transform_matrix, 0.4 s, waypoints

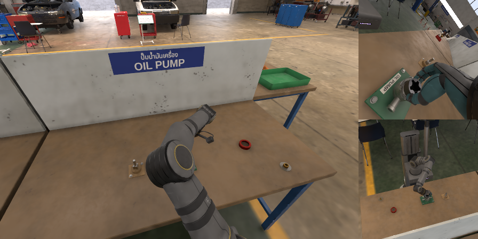R 467 14 876, 3 -1 -100, -5 100 -1, 34, tips 13 14 104, 20 60 105, 5 61 105. Base. Camera 23 137 1434, 76 -20 -62, -25 -97 0
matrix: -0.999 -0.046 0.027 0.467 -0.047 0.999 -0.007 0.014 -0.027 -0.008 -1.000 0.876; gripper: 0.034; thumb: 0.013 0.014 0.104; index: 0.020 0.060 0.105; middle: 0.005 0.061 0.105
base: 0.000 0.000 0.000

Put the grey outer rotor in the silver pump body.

matrix: -0.999 -0.047 0.027 0.467 -0.047 0.999 -0.007 0.014 -0.027 -0.008 -1.000 0.867; gripper: 0.019; thumb: 0.014 0.027 0.102; index: 0.019 0.052 0.103; middle: 0.005 0.055 0.103
